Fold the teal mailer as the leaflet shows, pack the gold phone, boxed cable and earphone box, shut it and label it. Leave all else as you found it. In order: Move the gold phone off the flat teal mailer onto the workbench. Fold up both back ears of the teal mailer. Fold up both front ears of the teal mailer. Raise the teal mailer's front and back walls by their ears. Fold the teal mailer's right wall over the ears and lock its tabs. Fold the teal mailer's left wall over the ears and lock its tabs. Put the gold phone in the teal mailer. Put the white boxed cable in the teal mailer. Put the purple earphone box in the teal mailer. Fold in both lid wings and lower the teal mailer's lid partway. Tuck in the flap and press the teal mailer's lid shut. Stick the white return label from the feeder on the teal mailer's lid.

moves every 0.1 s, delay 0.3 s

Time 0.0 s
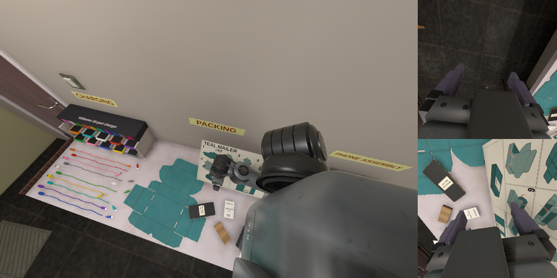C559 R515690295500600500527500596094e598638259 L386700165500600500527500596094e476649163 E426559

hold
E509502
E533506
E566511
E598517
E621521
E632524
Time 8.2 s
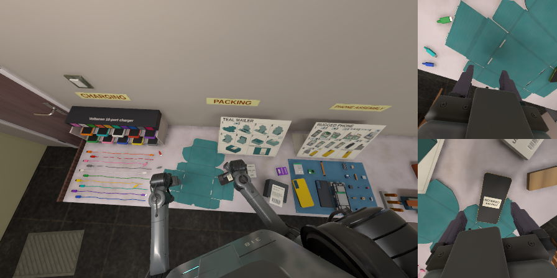C568 R536732283500600500565500424094e571649205 L448723271507600501599493515056e455652182 E480569

B512526450
B511523456
B509520461
B507517468
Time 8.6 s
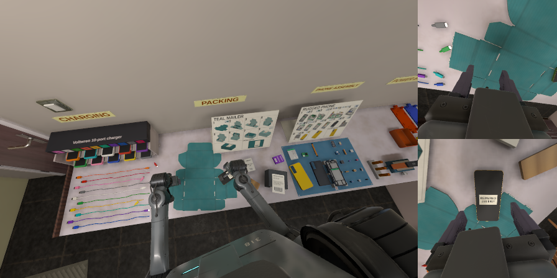C569 R535731279500600500567500425094e571648202 L447722266507600501598493517056e456651177 E480569

B506514474
B505510481
B503507488
B501503495
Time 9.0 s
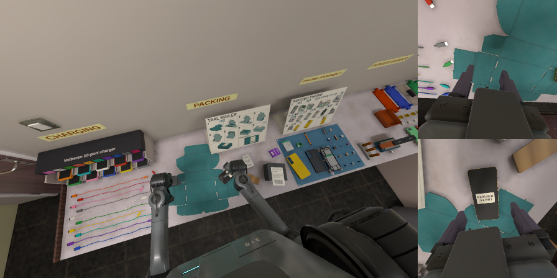C569 R537730280500600500568500427094e574648203 L449722265507600501598493519056e459650176 E480569

hold
hold
hold
L500500500
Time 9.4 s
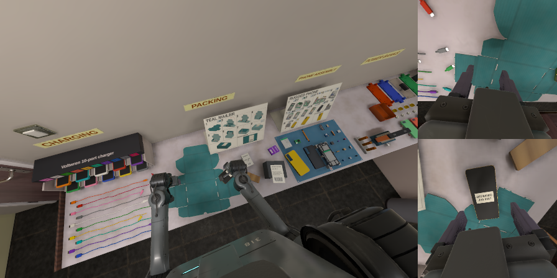C569 R535728282500600500569500427094e573645206 L447719266507600501598493520056e459648178 E480569

hold
hold
R499518503500502500500
R499534505500503500500
R498533503
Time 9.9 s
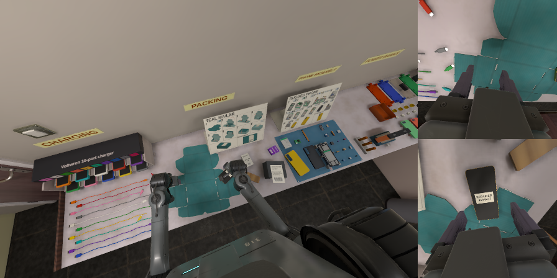C569 R535728282500600500569500427094e573645206 L447719266507600501598493520056e459648178 E480569

R499524501500501500500
R500519500
R500516501
R500509500
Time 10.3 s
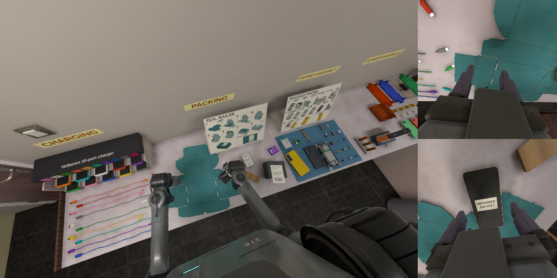C569 R535740284500600500567499425094e566646210 L447719266507600501598493520056e459648178 E480569

hold
hold
R500500500500500500494
hold
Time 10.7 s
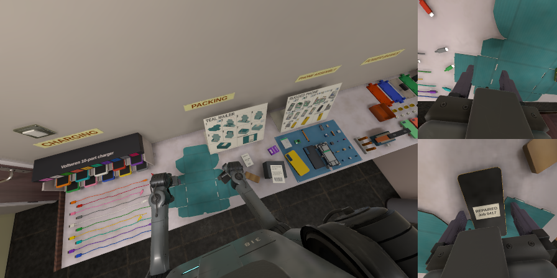C569 R535746284500600500566499425094e564647211 L447719266507600501598493520056e459648178 E480569

hold
hold
R500500500500500500494
hold
R500500500500500500494
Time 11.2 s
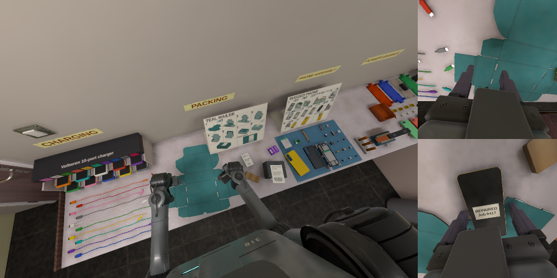C569 R535746284500600500566499425088e564647211 L447719266507600501598493520056e459648178 E480569

hold
R500500500500500500494
hold
R500500500500500500494
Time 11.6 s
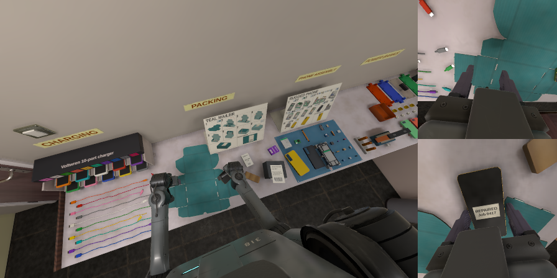C569 R535746284500600500566499425076e564647211 L447719266507600501598493520056e459648178 E480569

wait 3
R501484502500497500500
R502470504500494500500
R503474508500489500500
R503487510500484500500
